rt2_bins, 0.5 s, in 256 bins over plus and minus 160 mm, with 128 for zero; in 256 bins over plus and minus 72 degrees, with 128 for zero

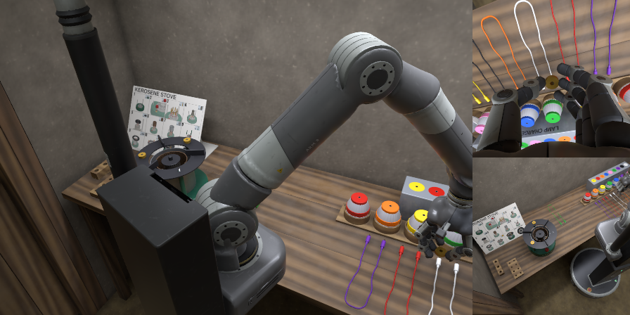R 519 -321 954, 1 0 -100, 4 100 0, 23, tips 0 -23 175, 30 19 177, 0 24 179, -30 17 177. Base. Camera -282 -444 1764, 53 61 -58, 71 -70 -8

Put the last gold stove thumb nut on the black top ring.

0 102 215 154 128 128 162 241 128 127 129 128 129 128 128 129 128 128 128 128 128 128 128
